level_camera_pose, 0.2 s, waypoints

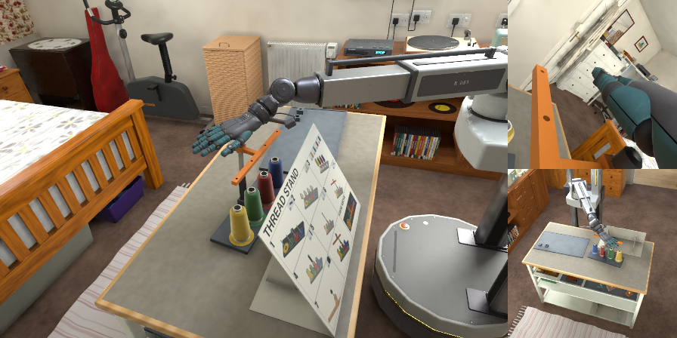R -106 492 718, -39 90 -21, -72 -44 -54, 27, tips 55 104 74, 27 141 92, 4 150 97, -17 141 93, -40 120 81. Base. Camera 703, -5 59 81, 100 8 0
R474623429461590479428456446027t500500500i500500500m500500500r500500500l500500500 B500500500

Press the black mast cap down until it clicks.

Rt500500501m500499500r500499500
